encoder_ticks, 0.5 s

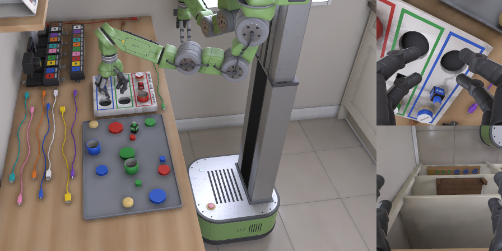R joints 73 -29 72 65 127 138 -36, 187 -542 -4, 0 0 -100, 0 100 0, 126, tips 18 -74 147, 18 74 147, -18 74 147, -18 -74 147. L joints -17 14 67 28 53 -139 -86, 574 48 92, 0 0 -100, 91 40 0, 45, tips 18 31 147, 18 -31 146, -18 -31 147, -18 31 147. Torso joints 727. Base. Camera 551 1483 1157, -15 -74 -66, -98 17 3
2878,1715,2871,2786,3497,3621,1643,126,18,-74,147,18,74,147,-18,74,147,-18,-74,147,1857,2209,2810,2363,2656,466,1069,45,18,31,147,18,-31,146,-18,-31,147,-18,31,147,727,0,0,2048

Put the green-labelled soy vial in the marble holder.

2877,1716,2870,2786,3497,3620,1644,126,18,-74,147,18,74,147,-18,74,147,-18,-74,147,1991,1988,3015,2394,2686,424,1213,46,18,31,146,18,-31,146,-18,-30,147,-18,31,147,727,0,0,2048
